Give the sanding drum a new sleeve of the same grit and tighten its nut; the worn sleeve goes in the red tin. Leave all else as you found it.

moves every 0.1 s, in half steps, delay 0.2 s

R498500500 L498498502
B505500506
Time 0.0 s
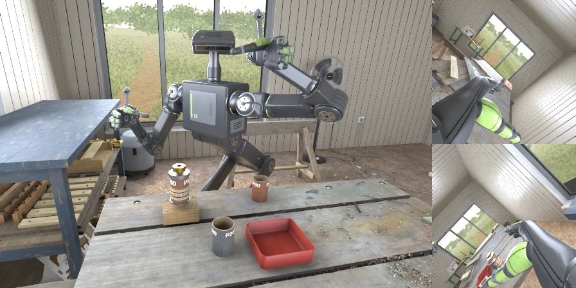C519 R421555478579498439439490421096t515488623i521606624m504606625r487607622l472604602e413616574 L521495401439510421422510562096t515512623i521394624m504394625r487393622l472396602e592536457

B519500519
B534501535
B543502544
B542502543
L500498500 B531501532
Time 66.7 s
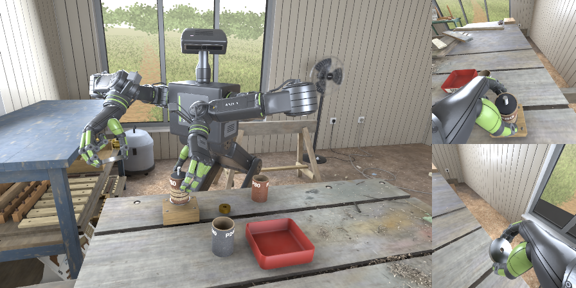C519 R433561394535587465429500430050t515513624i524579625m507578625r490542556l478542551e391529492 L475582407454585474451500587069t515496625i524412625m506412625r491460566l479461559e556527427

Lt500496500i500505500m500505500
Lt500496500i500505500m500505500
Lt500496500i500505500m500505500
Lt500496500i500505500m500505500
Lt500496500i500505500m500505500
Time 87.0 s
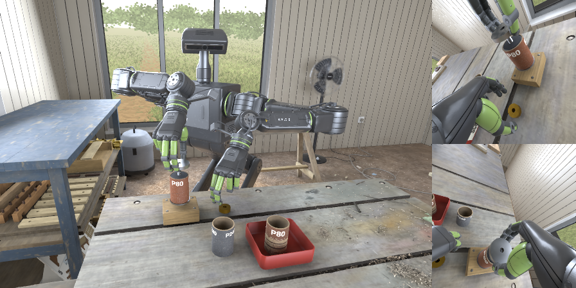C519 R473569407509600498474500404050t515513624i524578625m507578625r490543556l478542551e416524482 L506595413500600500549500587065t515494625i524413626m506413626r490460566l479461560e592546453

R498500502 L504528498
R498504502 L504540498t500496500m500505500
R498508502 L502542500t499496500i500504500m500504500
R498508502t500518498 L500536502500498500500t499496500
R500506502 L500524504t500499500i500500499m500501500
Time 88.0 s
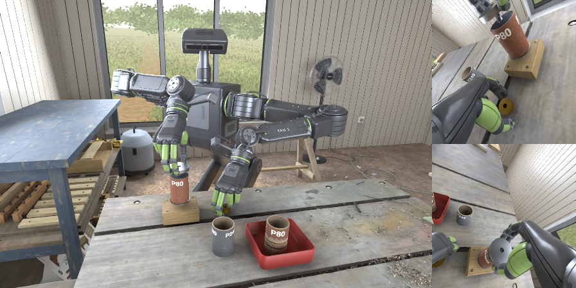C519 R473571407509600498474500404050t515513624i524578625m507578625r490543556l478542551e416525482 L507606412500600500548500588047t515484624i524421625m506423625r490460565l479461559e592547453

R498508502t501517498i499492499 Lt500497500
R500516502t500516498m500493498
R500518502t500515498 Lt500496500i500505500m500505500
R500514504 Li500505500m500505500
R498506504i499493499 Lt500497500i500505500m500505500
R498500502m500494499 Lt500502500i500505500m500505500
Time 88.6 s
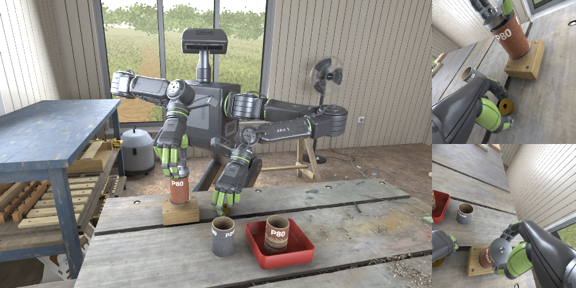C519 R473574407509600498474500404050t515513624i524578625m507578625r490543556l478542551e415526482 L507606412500600500548500588036t515479624i524428625m506428625r490460566l478461560e592547452

Rt501514499 Li500505500m500499500
Lt500498500i500501500m500501500
Lt501490499m500503499r500500499l501500499
Lt501487498i499501499m500505498r500500497l501500497
Rt501511499i500495500m500495499 Lt500493499i499501499m500503499
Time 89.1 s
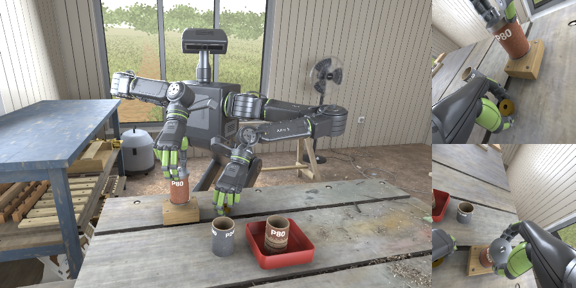C519 R473575407509600498474500404051t515513624i524579625m507578625r490543556l478542551e415527482 L507606412500600500548500588033t515480624i524434626m506432625r490460566l478461560e592547452

R500496502t500504500i500498500m500498500 Lt500494499i499503499r500500497l501500497
Rt500499500i500501500m500501500 Lt500493499i500504499m500505499r500500497l501500497
R498494502t500497500i500503500m500503500 Lt500492498m500505498r500500497
R498492502t500495500i500505500m500505500 L500496502t500491498i500505499m500506498r500500497l500500498
R498480502t500492500i500509500m500510500r500500503l500498504 L500486502500498500500i499505499r500500497l500500498
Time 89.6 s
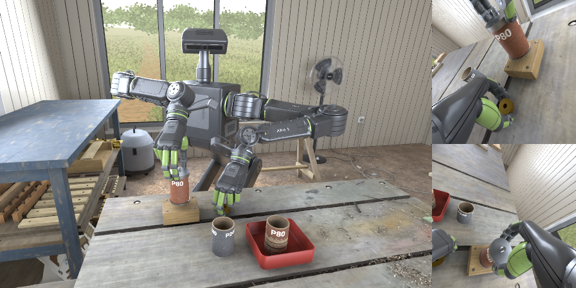C519 R473575407509600498474500404052t515512625i524579625m507579625r490543556l478542551e415527482 L507606412500600500548500588030t515477624i524432625m506432625r490460562l479461556e592547452

R500470504t500495500i500507500m500507500r500499504l500499503 L498474502500496500500t500490498l500499498
R497464508500502498500r500498507l501498506 L498466502500488500500r500499498l500499498
R491464513498504496500r500499504l501499504 L498464502500480498500
R477468526495508491500r500501503l500500503 L496460502500474500500t501488498i499505499m499507498r500499499l500499499
R464474541493514487500r500500502l500500502 L494458499498468500500t501487498i499506499r499499499
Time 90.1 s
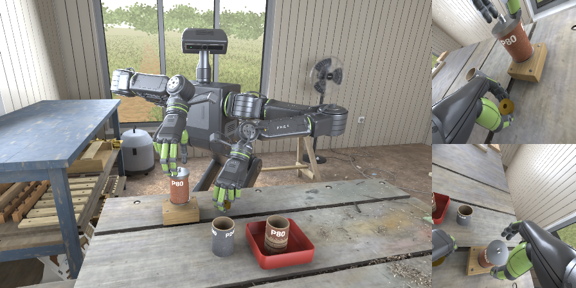C519 R473570408509600498473500404069t515505625i524588625m507588625r490541560l478540555e415524482 L507602412500600500544500590029t515477624i524433625m507433625r490460558l479460553e592547452

R453478556492518483500r500500502 L490456501500464500500l500499499
R448480565490520479500e418500539 L490456501500462498500r499499499l500499499e465468463
R445484569488522477500r500499501l501500501e418508543 L490456499500462498500t501487497r500499499e461462462
R445490569488524477500r500499501 L488456497500462500500e457464464
R445494569490524477500 L486462499500462500500e453466464
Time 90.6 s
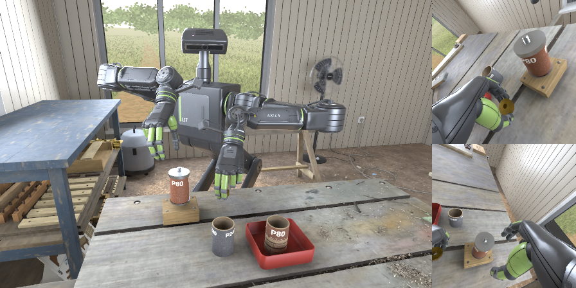C519 R464563419521597488460498408069t515505625i524589625m507588625r490541565l478539559e399521490 L505592412500600501516500599029t515477624i523433625m506433625r490459557l478459551e585542444

R445496569490522479500r500500501 L484464499500462498500r500498499e451466463
R450500564492520481500 L484462499500462498500e447460469
R457502556492516483500 L482462500498462500500e446460473
R466508545495512487500 L480466500498462500500
R477510532497508492500 L478466498500462500500e444460479
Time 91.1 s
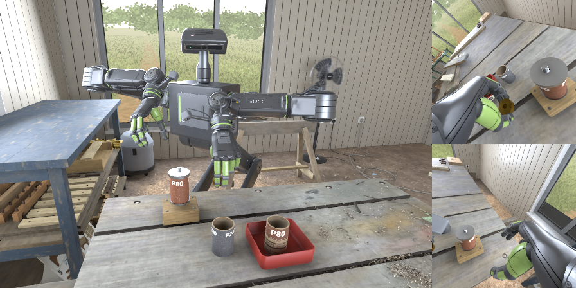C519 R450561436536589472441498419069t515504625i524589625m507588625r490540566l479539559e379524504 L502581411500600501480499598029t515477624i524433625m506433625r490457556l478458551e573532435

R489506515 L478468498500462500500e445448487
R495502506 L478470498500462500500e444440495
R500498502500500500500 L476470498500462498500e442436501
R500498502 L474470498500462498500e439436506
L470470497500462500500e439442508
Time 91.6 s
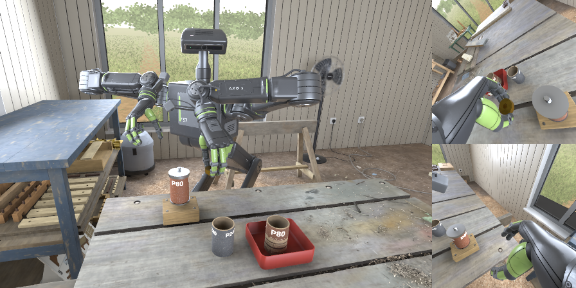C519 R445563443540585467436500423069t515504625i524589625m507588625r490540566l479539559e372527511 L496573411500600500446500584029t515477624i524433625m506433625r490457556l478458551e558519430

L470472497500464500500e439450508
L468474497498464500500e439458510
L466476497498462500500e437468508
L464478499500462500500e435470512
L462482496500462500500e433474510
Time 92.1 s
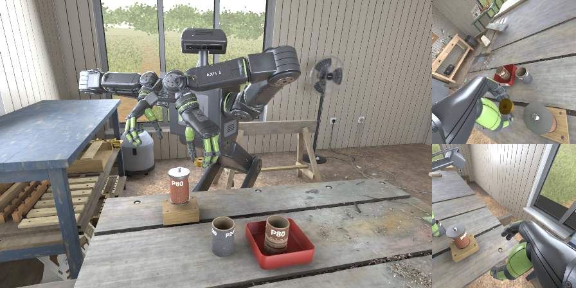C519 R445563443540585467436500423069t515504625i524589625m507588625r490540566l479539559e372527510 L488566409500600500420500560029t515477624i524433625m506433625r490457556l478458551e541505432

L460486496500464500500e435488504
L460490496500466500500
L466500497500472500500
L474510498498478500500
L486518499498486500500
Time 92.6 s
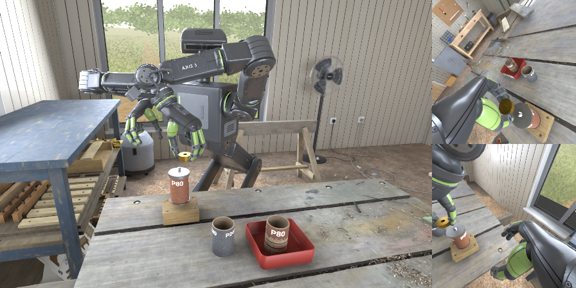C519 R444563443540585467436500423069t515504625i524589625m507588625r490540566l479539559e372527510 L478562408500600501404500529029t515477624i524433625m506433625r490457556l478458551e524500434

L496520502500492500500
L502512502
hold
hold
hold
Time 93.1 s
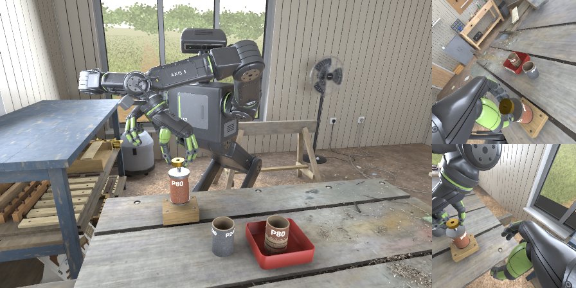C519 R445563443540585467436500423069t515504625i524589625m507588625r490540566l479539559e372527510 L474566407501600500401501517029t515477624i524433625m506433625r490457556l478458551e518503433

L502498504
L501502506
L502504504
L502506502t500488497
L500506502
L500504502
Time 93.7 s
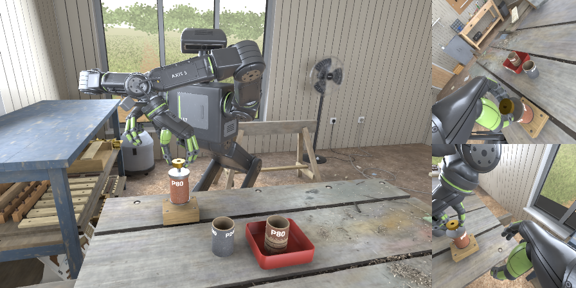C519 R445563443540585467436500423069t515504625i524589625m507588625r490540566l479539559e372527510 L475567408501600500402500517029t515477624i524433625m506433625r490457556l478458551e518503432

hold
hold
hold
hold
hold
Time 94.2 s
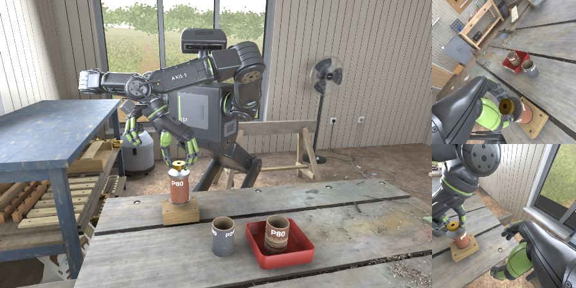C519 R444563443540585467436500423069t515504625i524589625m507588625r490540566l479539559e372527510 L475568408501600500402500517029t514477624i524433625m506433625r490457556l478458551e518504432

L502498502
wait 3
Lt501484496i499508498m500508497
L500500502500504500500t501483496m500509497
L500500502500522500500t501482496i499509498m500510497
L500498500500546500500
L500496500500576502500e540486506
L500496500500598502500
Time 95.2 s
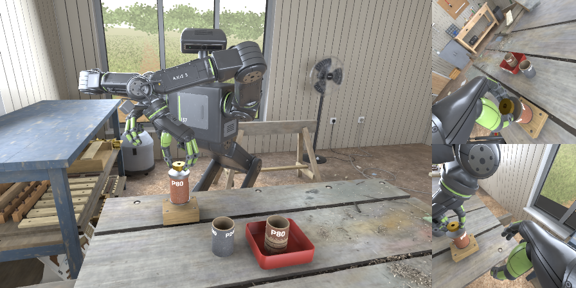C519 R444563443540585467436500423069t515504625i524589625m507588625r490540566l479539559e372527510 L475569407501600500404500528028t515476624i524433626m506433626r490457556l478458551e519504432

L498496500500608500500
L498496502500608500500e588508502
L500496502502608500500
L500496502502610500500e608534506
L500496502500610500500
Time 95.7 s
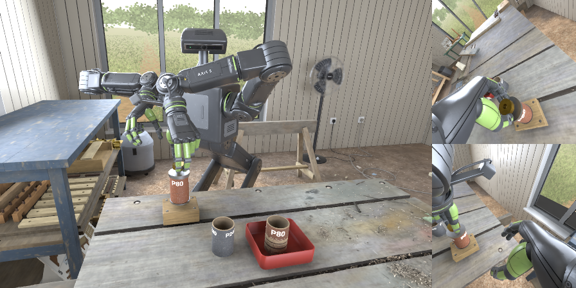C519 R445563443540585467436500423069t515504625i524589625m507588625r490540566l479539559e372527510 L475569407500600500465500594028t514477624i524433626m506433626r490457556l478458551e537503433

L500496502500608502500
L500496502500602500500e583558510
L500496502500594500500
L500498502502590500500
L500498502502588500500
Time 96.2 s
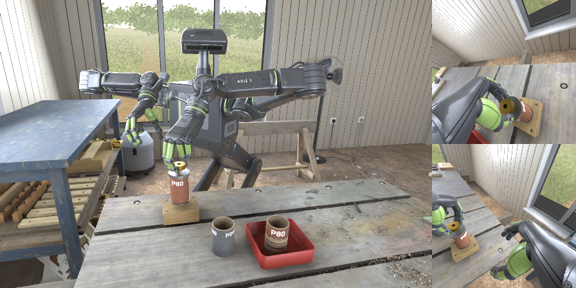C519 R445563443540585467436500423069t515504625i524589625m507588625r490540566l479539559e372527511 L474569407501600500559500581028t515477624i524433626m506433626r490457556l478458551e563516435

L500498502502588500500e513552489
L502498502502588500500e494554479
L502498502502590500500
L500500502502598498500
L500500502504606498500
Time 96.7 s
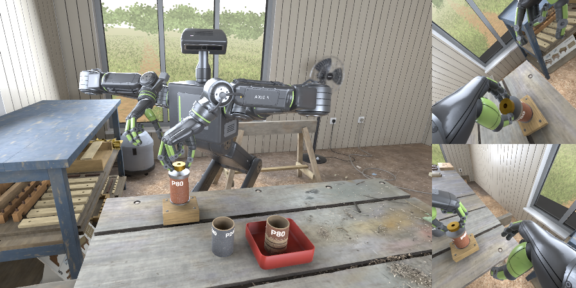C519 R445563443540585467436500423069t515504625i524589625m507588625r490540566l479539559e372527511 L474569407500600499599500511028t516476624i524433626m506433626r490457556l478458551e569529433

L502500502504610498500i498511497e421506463
L502500502504610498500
L502500502502610498500e400500469
L502500502502612498500
L502500502502600498500
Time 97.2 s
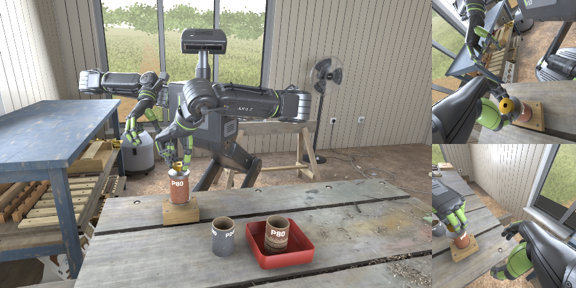C519 R444563443540585467436500423069t515504625i524589625m507588625r490540566l479539559e372527510 L474569407500600499565500424028t516475624i524432626m506433626r490457556l478458551e552532424

L502500502502582496500e421496491
L502500502502572496500t499484496e434476500
L502500502500572496500e435442510
L502500502500574498500e436418522
L502500500500574498500e437418530
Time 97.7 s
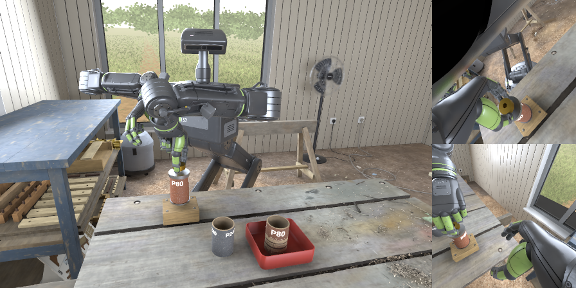C519 R445563443540585467436500423069t515504625i524589625m507588625r490540566l479539559e372527510 L475569407499600500488500401028t514475624i524432626m506432626r490457556l478458551e531530421

L502498500500572498500e441434531
L502498500500568496500e453454528
L502498500500552496500e468474517
L500498500500526498500
Lt503484496i499510497m501511496
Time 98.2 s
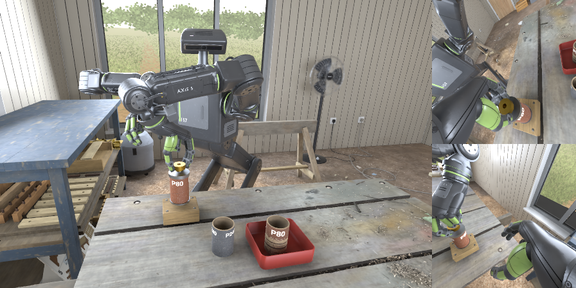C519 R444563443540585467436500423069t515504625i524589625m507588625r490540566l479539559e372527510 L475569407499600500434499425028t513476624i523433626m506432626r490457556l478458551e517512428

hold
hold
L500500500500494498500t502492498i499505499m500506498
L500502500500484498500t499500500i499500500m499500500
L500502500500466498500t500502500i500498500m499498500
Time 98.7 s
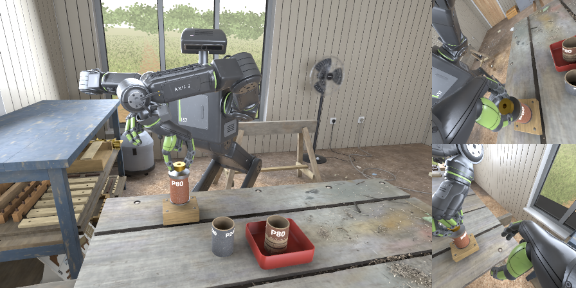C519 R444563443540585467436500423069t515504625i524589625m507588625r490540566l479539559e372527510 L475569407500600500426500433028t513476624i524433625m507432626r490457556l478458551e515511429

L500500502500446500500t501504500i500496500m499496500e524524484
L500500504498420500500t502509500i500490500m500491499r500501502l500501501
L502498504498402498500t502507500i499490499m500491499r500504504l501503503e562532482
R502498504 L502498504500394498500t502504500i500494499m501495499r500501505l501502505e578536485
L500498504500392500500t501500500i500499500r500501503e593536491
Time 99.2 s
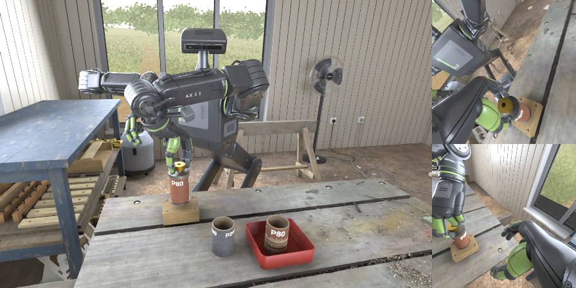C519 R444563443540585467436500423069t515504625i524589625m507588625r490540566l479539559e372527510 L475570407500600499467499406042t513482624i524426626m506425626r490457557l478459551e521515426

L500496504500392500500m500501500r500500506l500500502e600530499
L500496502500392502500m500501500r500501505l500499503
L500498502498392502500
L500496504498392500500r500500502l500500503
L500496504498392500500e585490538
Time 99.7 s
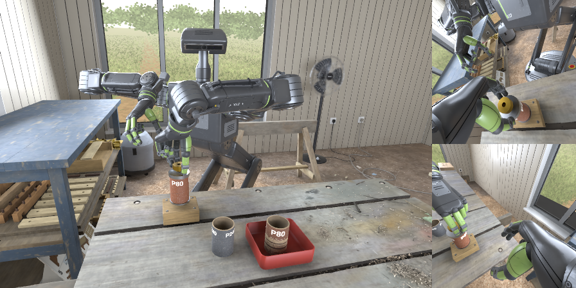C519 R445563443540585467436500423069t515504625i524589625m507588625r490540566l479539559e372527510 L475570407500600500562500422046t515484624i524422625m506422625r490460565l478460557e545522425

L500496504498394500500
L498496504500402502500e553476539
L498496502500412502500
L498496502500418500500
L498496504500422500500
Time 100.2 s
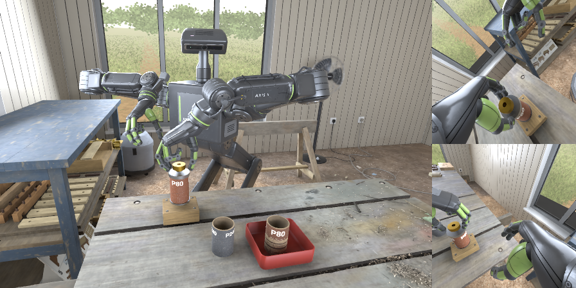C519 R445563443540585467436500423069t515504625i524589625m507588625r490540566l479539559e372527511 L475570407500600500600500506046t515484624i524422626m506422625r490460566l478461559e566519434

L498496504498424500500e497476510
L500496502498422500500e488496495
L500498500500418500500e475504484
L498496500500412500500e458498476
L496496502498404500500
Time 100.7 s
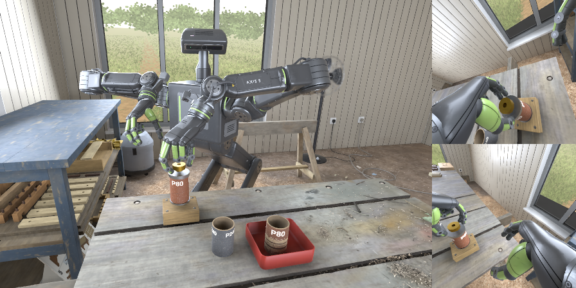C519 R445563443540585467436500423069t515504625i524589625m507588625r490540566l479539559e372527511 L475570407501600500570499571046t515484624i524422626m506422625r490460566l478461559e567513438

L496496504498396500500
L498498504498392500500
L500498502500390500500e390456496
L500498500500390498500
L500498502500392498500
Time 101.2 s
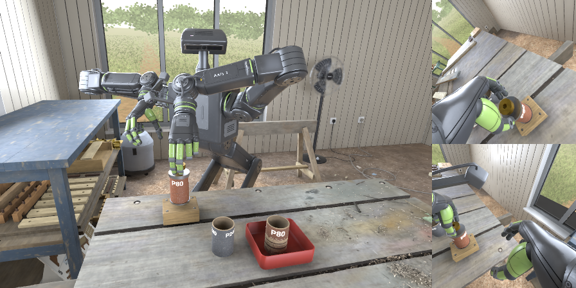C519 R445563443540585467436500423069t515504625i524589625m507588625r490540566l479539559e372527511 L475569407500600500485500599046t515484624i524422626m506422625r490460566l478461559e548505434

L500500504500392498500e407490501
L502500502498394500500e417492506
L502498502498408500500
L502498502500428500500
L502498502500460500500
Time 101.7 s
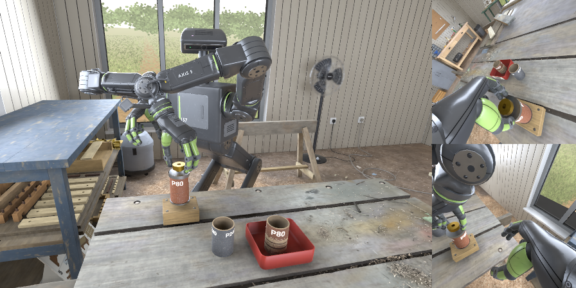C519 R444563443540585467436500423069t515504625i524589625m507588625r490540566l479539559e372527510 L475570407500600500409500541046t515484624i524422626m506422625r490460566l478461559e523500434

hold
L500498502
hold
Lt500495500i500505500m500505500
hold
Li500505500m500505500
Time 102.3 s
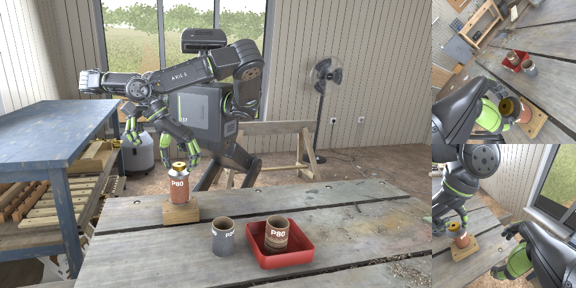C519 R445563443540585467436500423069t515504625i524589625m507588625r490540566l479539559e372527510 L475569407500600500402500517046t515484624i524422626m506422625r490460566l478461559e517502433

L502498500t500496500i500505500m500505500
Lt500496500i500505500m500505500
Lt500496500i500505500m500505500
L500498502t500501500i500506500m500505500
Li500506500m500499500
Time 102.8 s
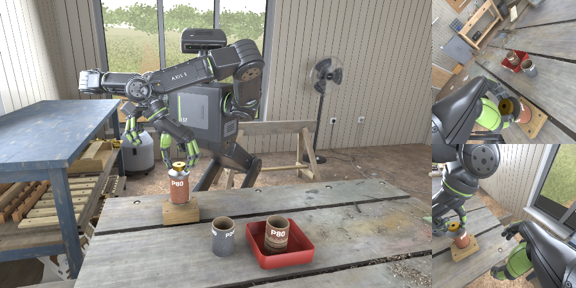C519 R445563443540585467436500423069t515504625i524589625m507588625r490540566l479539559e372527510 L475570407500600500402500518033t515478624i524431626m506430625r490460566l478461559e518502433

Lt501493499i500503499m500502499
Lt502485497i499504498m500505498r500500497l501500498
L498498502500506500500t502482496i499505498m500507498
L500498502500544500500t501487497m500506498r500500497l501499497
L502496502500584500500i499507498m500507498r500500497e543482508
L502496502500602500500r500500497l501500498
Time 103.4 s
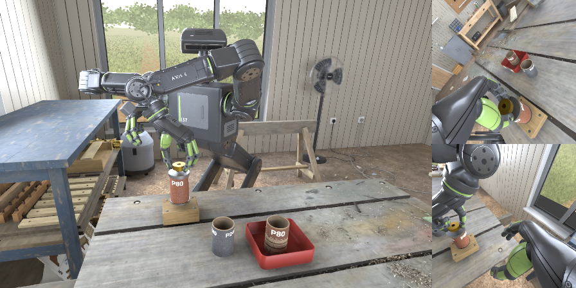C519 R445563443540585467436500423069t515504625i524589625m507588625r490540566l479539559e372527510 L474570407500600500402500519029t515476624i524433625m506432625r490460564l479461558e518502433

L500496502500604500500r500500497l500500498
L500496502502604502500t500487497r500500497l500500498e588506502
L500496502502604502500t500486497l500500498e601532493
L500496502500604500500r500499497l500499498
L500496502500606500500t499485497i499507499m500507498l500499498
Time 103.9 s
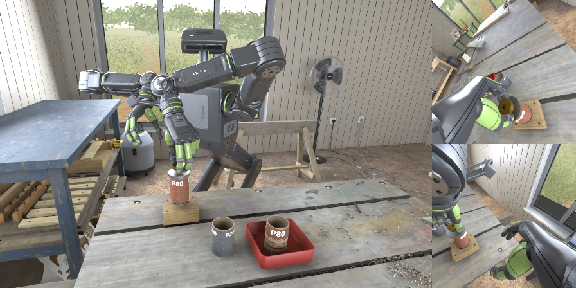C519 R445563443540585467436500423069t515504625i524589625m507588625r490540566l479539559e372527511 L474570407500600501453499588028t516476624i524433625m506432625r490460560l479460554e535500434

L502496502500606500500t499483496i499508498
L502496502500602502500t499482495i499509498m500508497r499499499l500499499
L502496500500598500500l500499499e571552513
L502496500500590500500r499499499
L500496500502586500500
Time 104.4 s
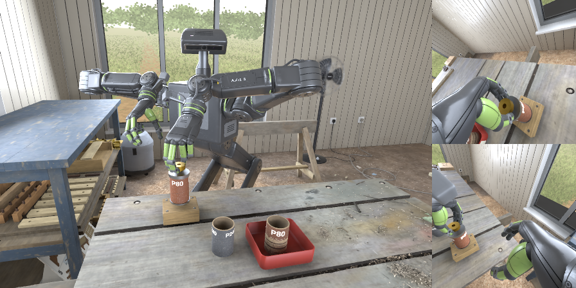C519 R445563443540585467436500423069t515504625i524589625m507588625r490540566l479539559e372527511 L474570407501600500539499592028t516476624i524433626m507432625r491459557l479459552e562516434

L500498500502584500500e515548491
L500498500502586500500e500554482
L500498500502590500500e484556474
L500498500504594500500
L500500500504598500500
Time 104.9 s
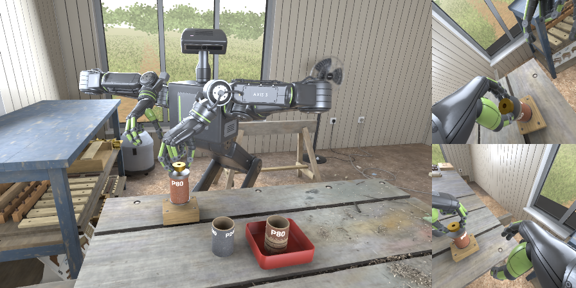C519 R445563443540585467436500423069t515504625i524589625m507588625r490540566l479539559e372527511 L474570407501600499597499525028t516476624i525433626m507432625r490458556l478458551e569528433

L500500500502602500500
L500500500502606498500
L500500500504608498500t498484496i498510497r500499500
L500500502504606498500e400496473
L500500502502604498500
